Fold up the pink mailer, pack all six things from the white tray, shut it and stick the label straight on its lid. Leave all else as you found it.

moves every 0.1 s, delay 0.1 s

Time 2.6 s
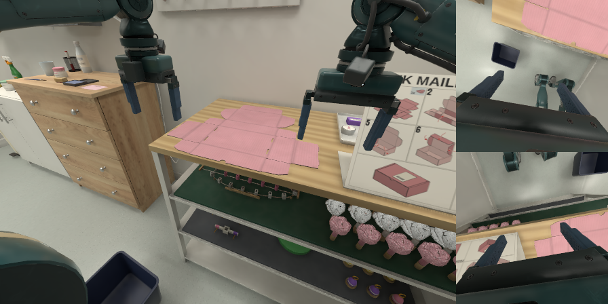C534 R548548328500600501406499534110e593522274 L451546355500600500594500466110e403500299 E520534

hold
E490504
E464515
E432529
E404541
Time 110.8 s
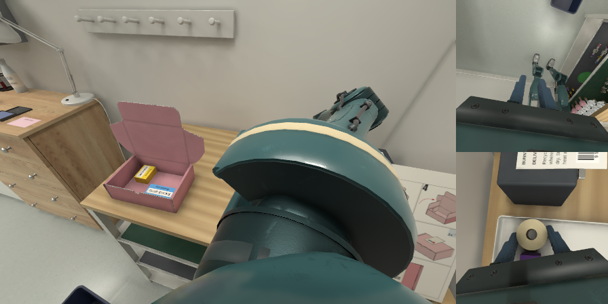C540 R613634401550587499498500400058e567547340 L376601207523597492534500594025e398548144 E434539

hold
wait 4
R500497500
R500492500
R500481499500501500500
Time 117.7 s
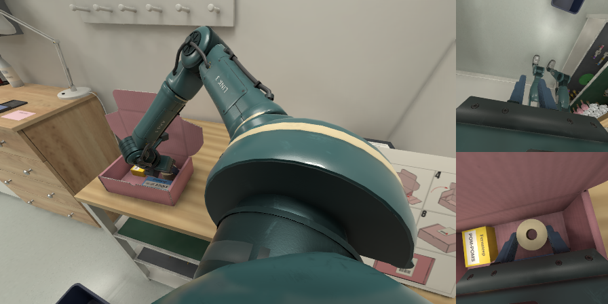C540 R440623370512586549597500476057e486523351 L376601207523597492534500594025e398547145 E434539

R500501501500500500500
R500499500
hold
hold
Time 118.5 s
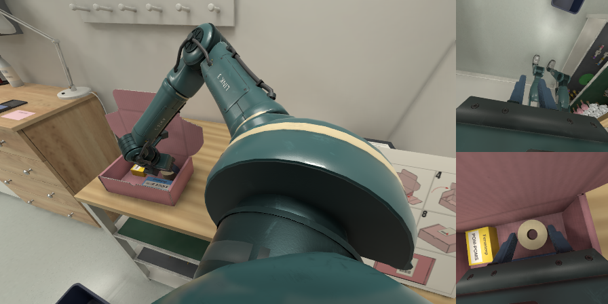C540 R440620370512587549597500477064e487521351 L376601207523597492534500594025e398547144 E434539

R500460500
R500457500
R509458493500501499500e524482499
R524459479499503500500
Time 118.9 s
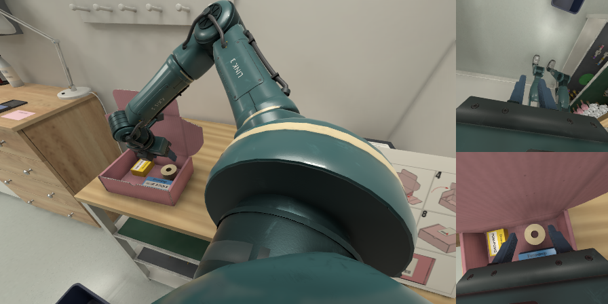C540 R441604370511587549597500477064e494513351 L376601207523597492534500594025e398547144 E434539

R537459470499505500500
R543458468499506500500
R545459471499507500500
R547460475499509501500
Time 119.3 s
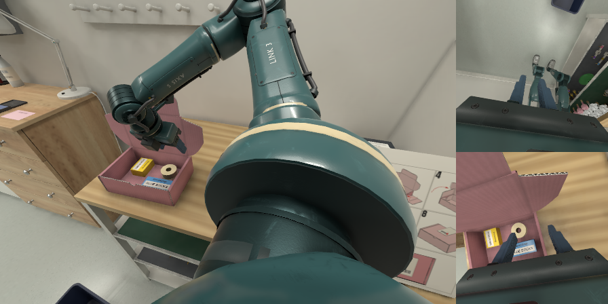C540 R456586358514587547596501471064e511506350 L376601207523597492534500594025e398547145 E434539

R548462481498511502500e556513499
R547466489498513502500e555527502
R544472495498513502500e547542505
R534483500498512502500
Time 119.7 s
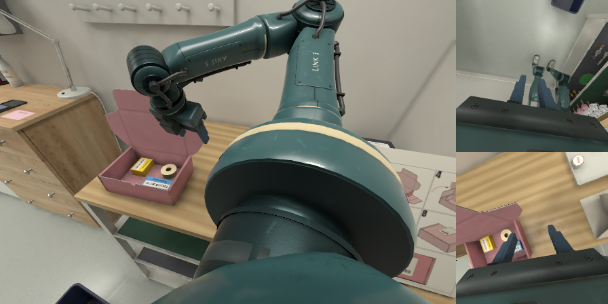C540 R475570351517589542590504456064e535511350 L376601207523597492534500594025e398547144 E434539

R524492505499510501500e519538505
R519496508499509501500e514525500
R518496508499508501500e518511495
R518496508500508502500e522491487
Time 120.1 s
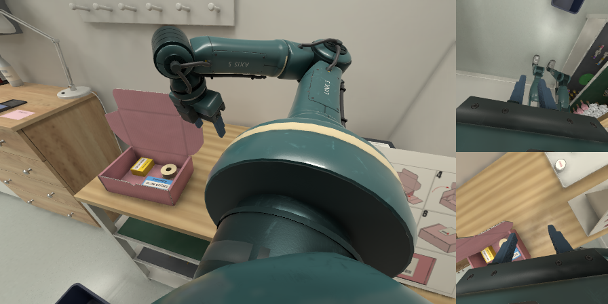C540 R485567353519590538584505446064e546527352 L376601207523597492534500594025e398547144 E434539

R518496508500508502500e523477481
R523499512499511503500e528468472
R534505524498518505500e535464461
R543513534497525508500e535473459
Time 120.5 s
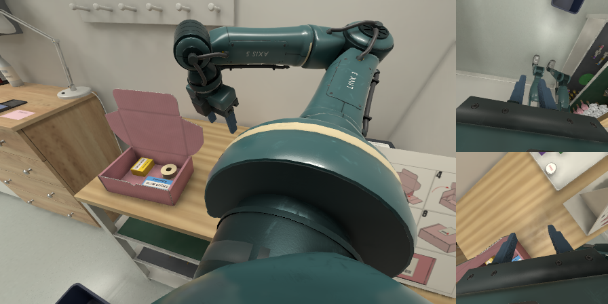C540 R494566358521592534574507433064e556520344 L376601207523597492534500594025e398547144 E434539

R547520539497528509500e529487466
R547527538497528509500
R546531535497527508500
R546534532497527507500
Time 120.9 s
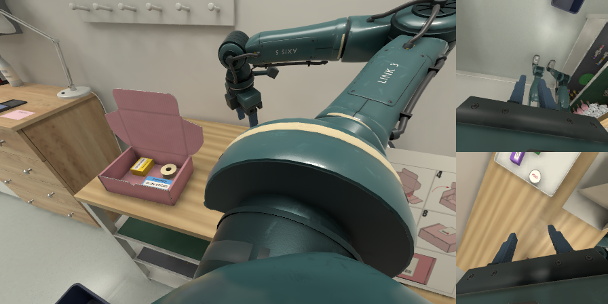C540 R513575373520596520541510409064e568512330 L376601207523597492534500594025e398547144 E434539

R547536528497527505500
R548537524496526505500
R550538519496526505500
R552538515496526504500e505512502
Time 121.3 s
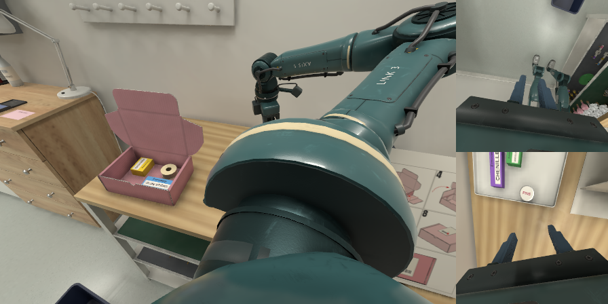C540 R533590385516598507503507400064e571514327 L376601207523597492534500594025e398547144 E434539

R553538510496525502500e504513503
R547533506496521502500e502512504
R527519503498512501500e501507502
R508505501
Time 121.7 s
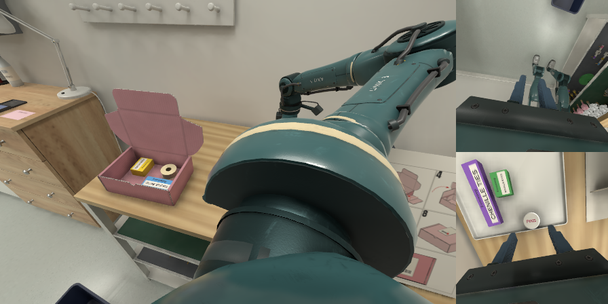C540 R553605389512599496470500405064e573519328 L376601207523597492534500594025e398547144 E434539

hold
hold
hold
R501519499500500500504
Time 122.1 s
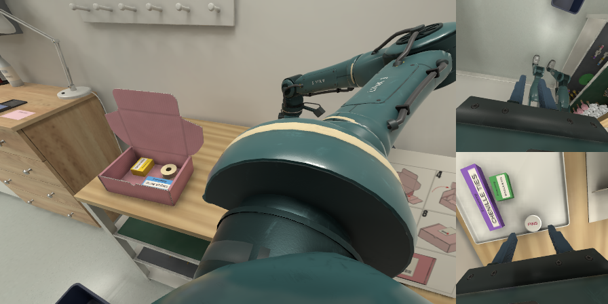C540 R554605389512599496469500405064e573519328 L376601207523597492534500594025e398547144 E434539

R503538498
R502543499
R501535500
R500524499e496509508
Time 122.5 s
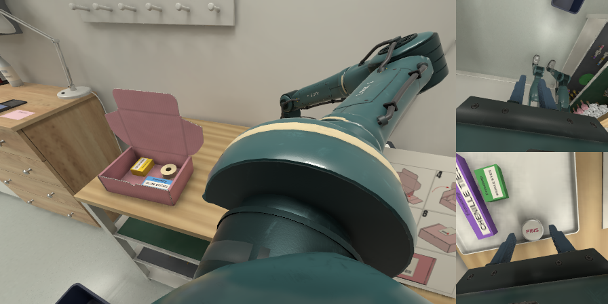C540 R554619388512599496469500405068e571523331 L376601207523597492534500594025e398547144 E434539

R500516499e498508505
R500508500e499505503
Re500502501
hold
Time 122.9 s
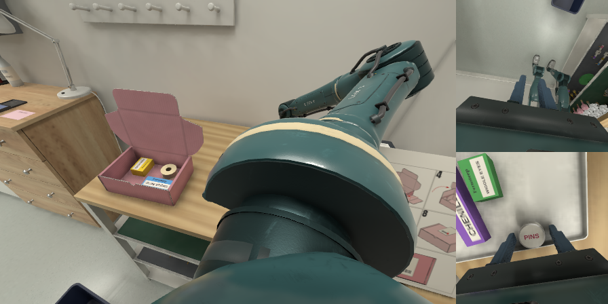C540 R554625388512599496469500405068e570526334 L376601207523597492534500594025e398547144 E434539

hold
R500500500500500499493
hold
R500500500500500500493
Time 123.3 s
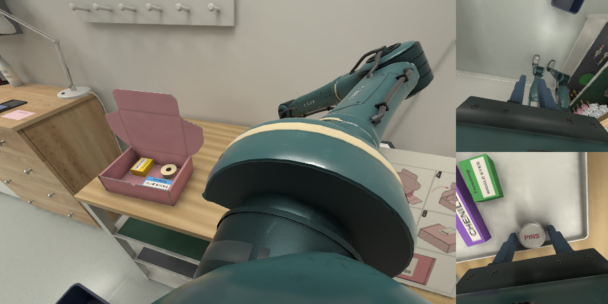C540 R555625388513599496469500405061e570526334 L376601207523597492534500594025e398547144 E434539

hold
R500500500500500500493
R500500500
R500500500500500500493
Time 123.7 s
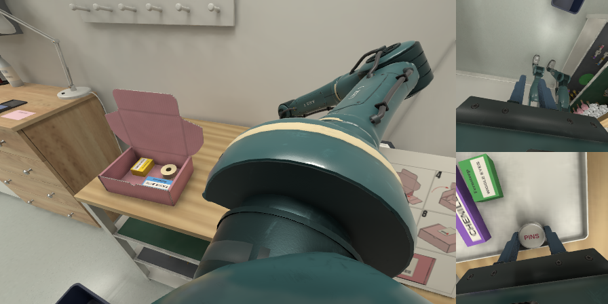C540 R555625388513599496469500405050e570526334 L376601207523597492534500594025e398547144 E434539

hold
R500500500500500500493
R500500500500500500504
R500499500
R500494500
R500487500
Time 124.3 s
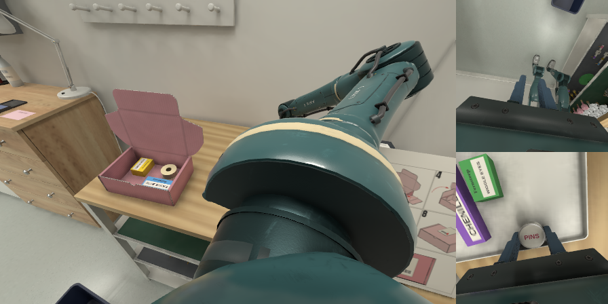C540 R555625388513599496469500405049e570526334 L376601207523597492534500594025e398547144 E434539

R500474500
R495463499500498501500
R474462494498492503500e505489489
R451468487496485505500e502497496
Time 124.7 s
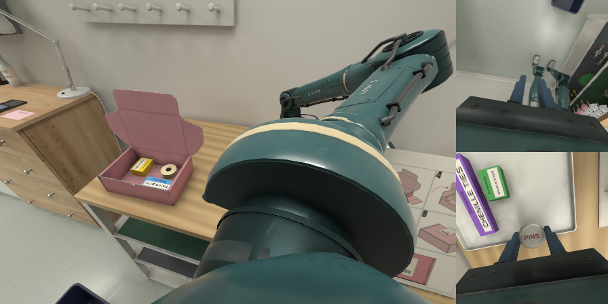C540 R553613388512599496471500404049e572522331 L376601207523597492534500594025e398547144 E434539

R439470482495481507500
R441468478495480507500
R444465474496480508500
R447464471497480508500e501501499
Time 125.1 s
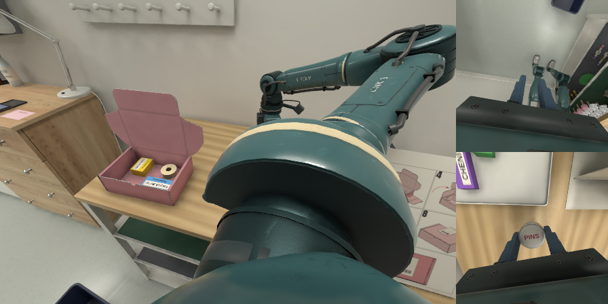C540 R529599380505600493498493400049e572520329 L376601207523597492534500594025e398547144 E434539

R449463468497479507500e501504501
R450463467498479506500e498505505
R449464465499478506500e494506510
R448467465500478506500e490509516
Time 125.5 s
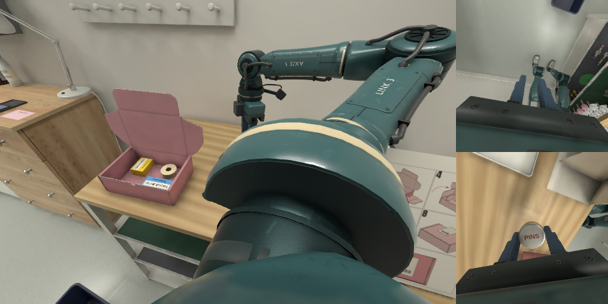C540 R508583366498600491529492405049e572520330 L376601207523597492534500594025e398547144 E434539

R447471466502477505500e481513525
R444476467503477504500e471519534
R443484472503478502500
R443492478504479501500
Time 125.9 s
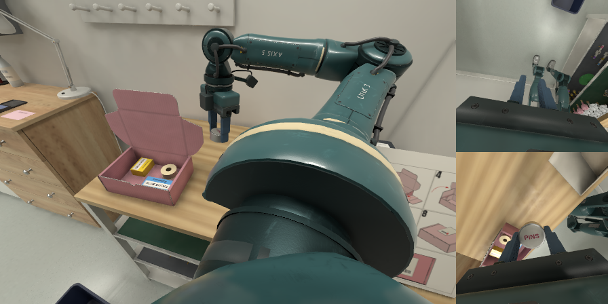C540 R489573354495600494556497417049e564526340 L376601207523597492534500594025e398547145 E434539

R444500485504480500500
R445507490504482500500e426552533
R445513494504483499500e428541520
R441519498505483498500e430525511
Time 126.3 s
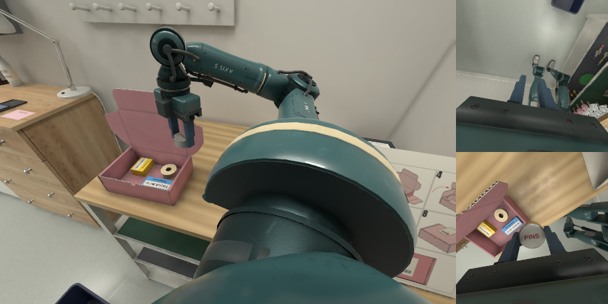C540 R463572346497600498579502439049e537545357 L376601207523597492534500594025e398547144 E434539

R438525502506484497500e438510505
R438530508506485498500e444501500
R440533512505486498500e451496497
R443535515504487498500e452501493
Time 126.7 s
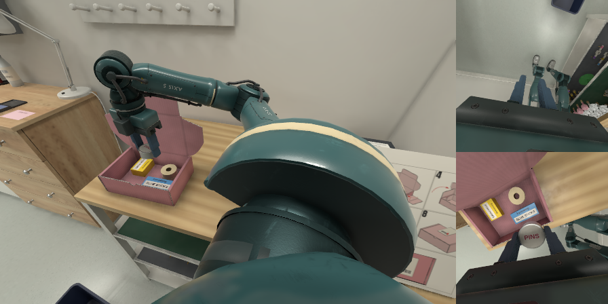C540 R438583348501600506591501458049e510551359 L376601207523597492534500594025e398547144 E434539

R444537517505488498500e452507489
R445540518504489498500e452510485
R453535518504491499500
R473521512502495500500
